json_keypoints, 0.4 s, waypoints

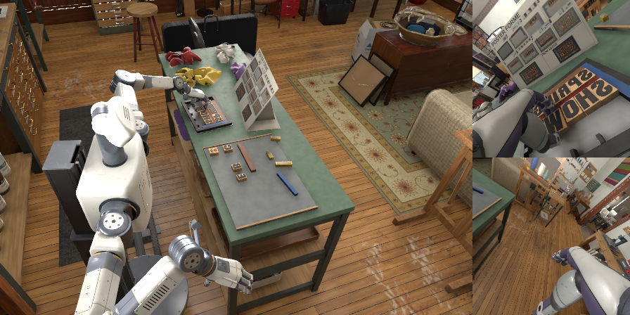R 402 -381 270, 0 0 -100, 100 0 0, 96, tips 15 -12 123, 21 106 124, 4 106 125, -13 107 122, -28 104 102. L 317 782 34, 10 5 -99, -94 -33 -11, 37, tips 14 -19 124, 24 -72 126, 6 -72 126, -10 -43 56, -22 -42 51. Base. Camera 363 -862 1249, 7 71 -70, 100 -7 3
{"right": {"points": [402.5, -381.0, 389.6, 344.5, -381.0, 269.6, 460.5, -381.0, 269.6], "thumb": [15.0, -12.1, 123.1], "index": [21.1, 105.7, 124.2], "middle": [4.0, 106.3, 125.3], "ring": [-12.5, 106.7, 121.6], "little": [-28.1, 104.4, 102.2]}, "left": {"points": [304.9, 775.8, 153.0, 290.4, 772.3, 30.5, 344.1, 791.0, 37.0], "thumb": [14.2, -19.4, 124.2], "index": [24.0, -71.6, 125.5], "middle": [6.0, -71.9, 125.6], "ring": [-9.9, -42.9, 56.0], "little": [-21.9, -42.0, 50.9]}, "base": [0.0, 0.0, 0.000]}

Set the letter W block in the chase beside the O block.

{"right": {"points": [402.5, -381.3, 389.5, 344.5, -381.3, 269.5, 460.5, -381.3, 269.5]}, "left": {"points": [291.9, 770.5, 151.1, 287.0, 769.7, 26.7, 347.9, 790.9, 41.9], "thumb": [13.8, -14.2, 124.6], "index": [24.0, -76.3, 125.7], "middle": [6.0, -76.8, 126.0], "ring": [-10.0, -43.2, 56.0], "little": [-21.2, -41.2, 51.5]}}
